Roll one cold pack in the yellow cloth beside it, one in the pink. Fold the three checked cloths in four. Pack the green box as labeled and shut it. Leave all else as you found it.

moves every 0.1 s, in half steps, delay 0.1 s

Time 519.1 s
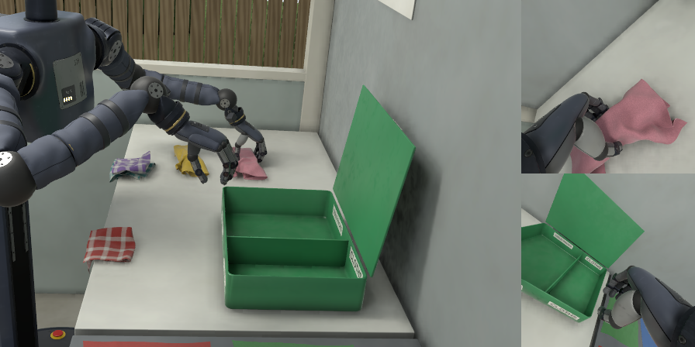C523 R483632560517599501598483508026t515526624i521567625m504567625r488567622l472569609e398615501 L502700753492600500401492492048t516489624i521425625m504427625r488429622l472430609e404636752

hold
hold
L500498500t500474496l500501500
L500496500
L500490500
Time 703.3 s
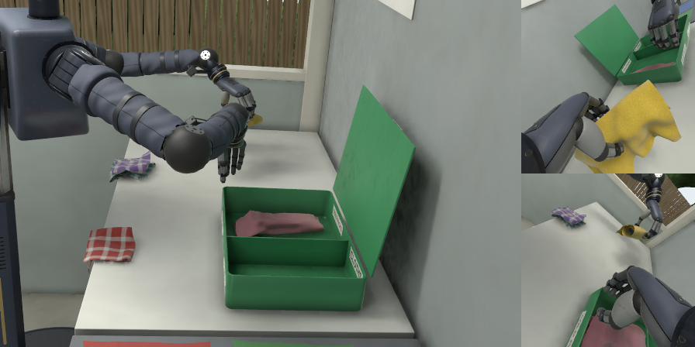C523 R485667643500600500494500600031t515524624i521570625m504569625r487571622l473572609e470612543 L492657732521597485423526558049t517492624i521428625m504428625r487430622l472432609e386628756

R500500497 L501498496 B500500466
R500500494 B500500454
B500500445
L500498497 B500500437
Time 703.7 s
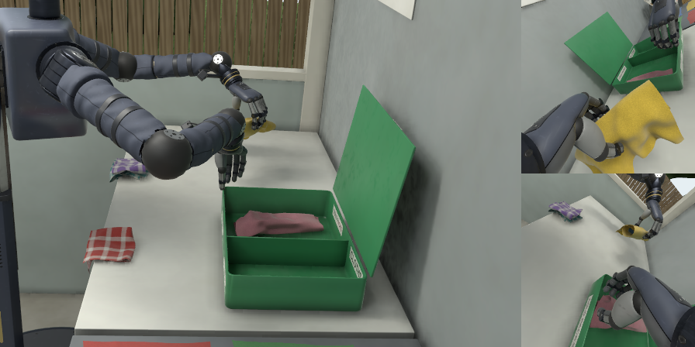C523 R485667630500600500505500600031t515524624i521570625m504569625r487571622l473572609e461612534 L502657717519597482430526566049t517492624i521428625m504428625r487430622l472432609e398628753

L500498497500502500500 B500500431
R499500499 B500500425
B500500422
B500500420
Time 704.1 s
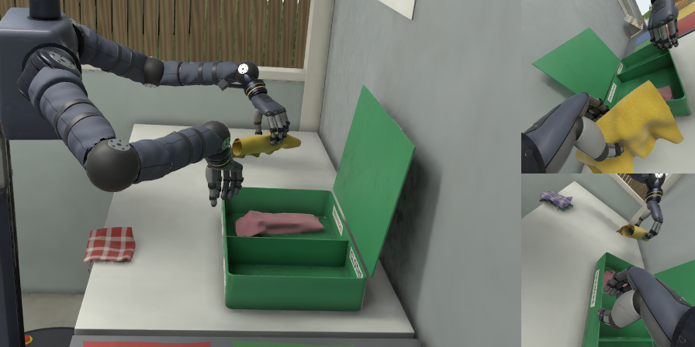C523 R482667604500600500526500597031t515524624i521570625m504569625r487571622l473572609e439611516 L517658686515597478446526580049t517492624i521428625m504428625r487430622l472432609e421628743

B500500420
B500500421
Lm501508498 B500500425
Ll500501500 B500500431
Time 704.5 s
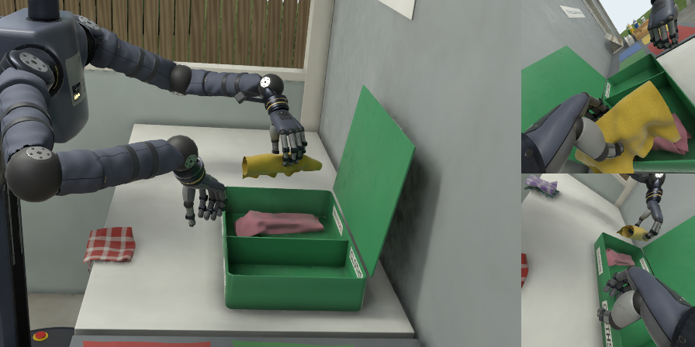C523 R472667577500600500548500588031t515524624i521570625m504569625r487571622l473572609e410611501 L525657648509597476466526590049t517492624i521427625m504428625r487430622l472432609e446628726

B500500438
Lm500508498 B500500446
L500498503 B500500456
R500498503 B500500467
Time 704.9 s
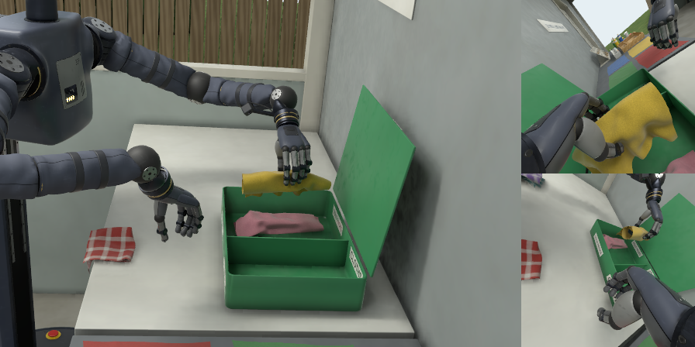C523 R461667558500600500563500578031t515524624i521570625m504569625r487571622l473572609e384611494 L525657619505597475482526595048t518492624i521427625m504429625r487430622l472432609e462628709

B500500478
L500498506 B500500490
R503500503 L500498506500498500500
hold
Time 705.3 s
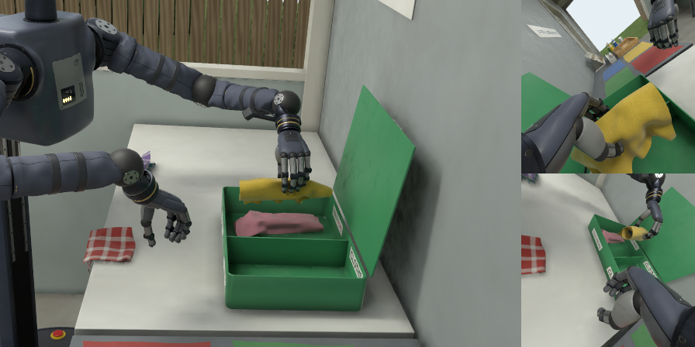C523 R456667553500600500567500574031t515524624i521570625m504569625r487571622l473572609e374611493 L524657611504597475487526596048t518492624i521427625m503429625r487430622l472432609e467628702

hold
L500500500
hold
hold
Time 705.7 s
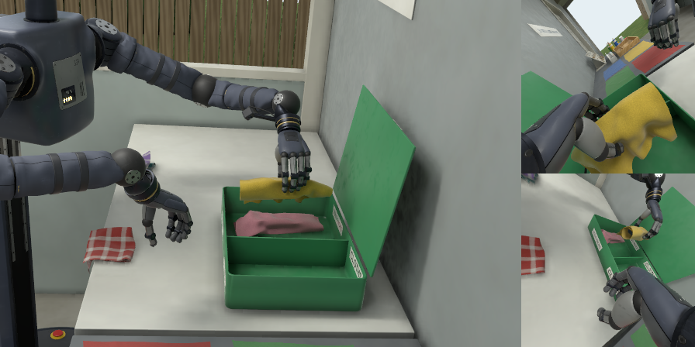C523 R457667554500600500567500575031t515524624i521570625m504569625r487571622l473572609e375612493 L524657611504597475486526596048t518492624i521428625m503429625r487430622l472432609e467628702

hold
hold
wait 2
L500508500500502500500
L503518500500504500500
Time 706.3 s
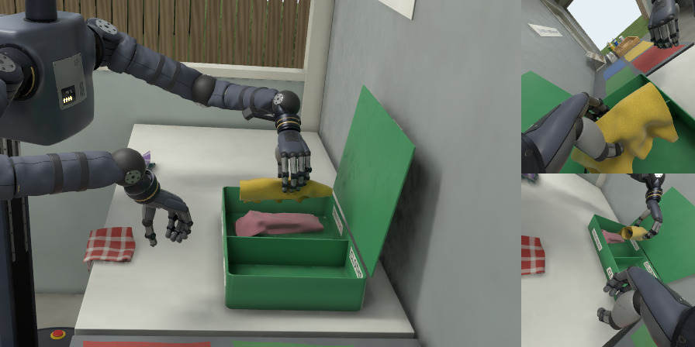C523 R457667554500600500567500575031t515524624i521570625m504569625r487571622l473572609e375612493 L524657611504597474486526596048t518492624i521428625m503429625r487430622l472432609e467628702

L506532500500506500500
L508538500500506500500
L507544501500506500500
L506544500500506500500
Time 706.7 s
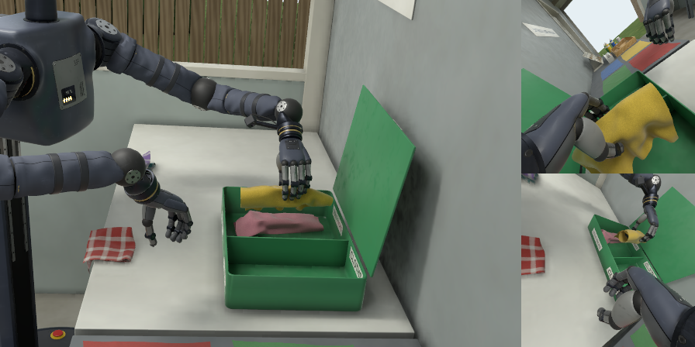C523 R457667554500600500567500575031t515524624i521570625m504569625r487571622l473572609e375612493 L526664611503597474490526596048t518492624i521428625m503429625r487430622l472432609e466630700

L503544500500504500500
L503542500
L501536499
L500532500
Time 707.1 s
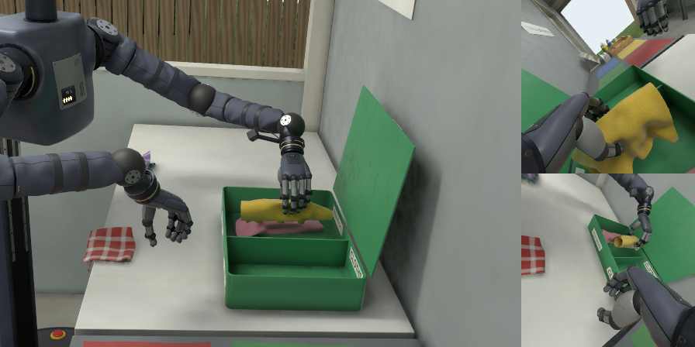C523 R457667554500600500567500575031t515524624i521570625m504569625r487571622l473572609e375612493 L527673611502597474493526596048t518492624i521428625m503429625r487430622l472432609e465633696

L499522499
L500514500
L501506499
L500502500
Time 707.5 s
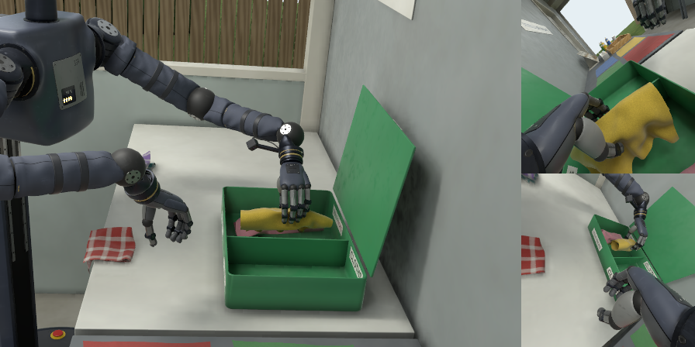C523 R457667554500600500567500575031t515524624i521570625m504569625r487571622l473572609e375612493 L527679611502597474493526596048t518492624i521428625m503429625r487430622l472432609e465636695

hold
hold
hold
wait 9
L499498499497500500500
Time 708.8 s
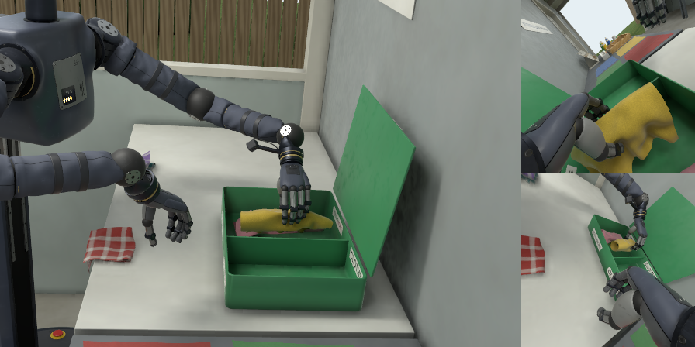C523 R457667554500600500567500575031t515524624i521570625m504569625r487571622l473572609e375612493 L527679611502597474493526596048t518492624i521428625m503429625r487430622l472432609e465636694

L500500497492500500500
L500500494486500500500
L500502494482500499500
L500502494480500497500
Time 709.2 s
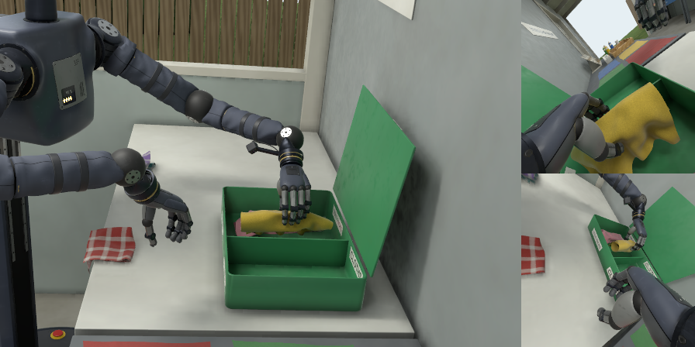C523 R457667554500600500567500575031t515524624i521570625m504569625r487571622l473572609e375612493 L527679610502594467493533594048t518492624i521428625m503429625r487430622l472432609e464637694

L500504494479500499500
L500502494476500499500
L500506497477500497500
L500508500482500499500
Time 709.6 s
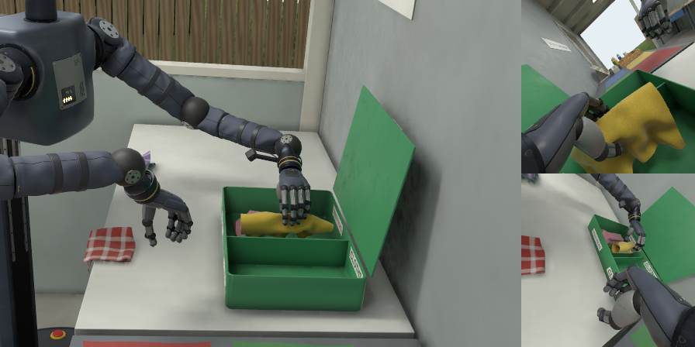C523 R457667554500600500567500575031t515524624i521570625m504569625r487571622l473572609e375612493 L527680608504588452493548587048t518492624i521428625m503429625r487430622l472432609e460642693

L499510501486500500500
L499514501490500499500
L499518501494500500500
L499516504
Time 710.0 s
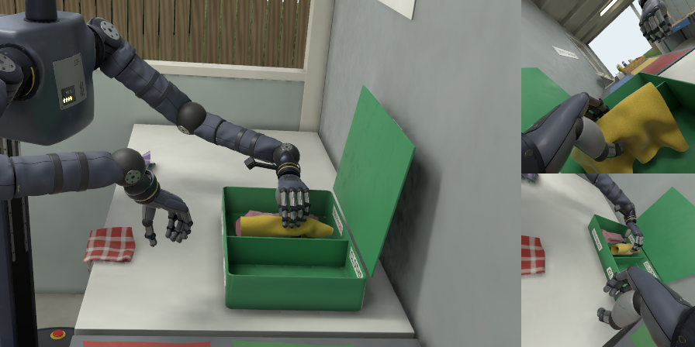C523 R457667554500600500567500575031t515524624i521570625m504569625r487571622l473572609e375612493 L527682608505583444494556582048t518492624i521428625m503429625r487430622l472432609e458646691

L499512510
L500506517503500500500
L497504523504500499500
L496504524507500499500e501494524
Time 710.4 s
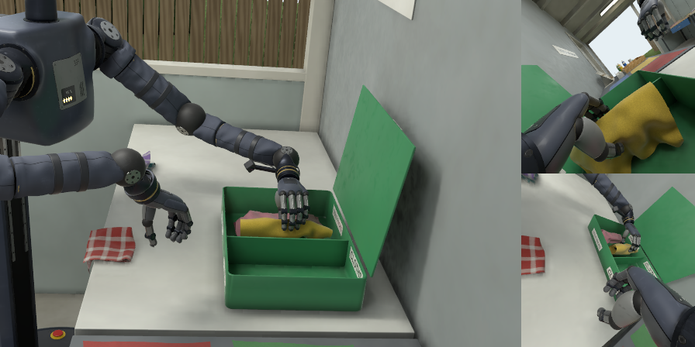C523 R457667554500600500567500575031t515524624i521570625m504569625r487571622l473572609e375612493 L527685610504583444494556583048t518492624i521428625m503429625r487430622l472432609e457646691

L499508524510500501500e504490521
L500510523513500501500
L499516521517500503500
L497516517518500501500
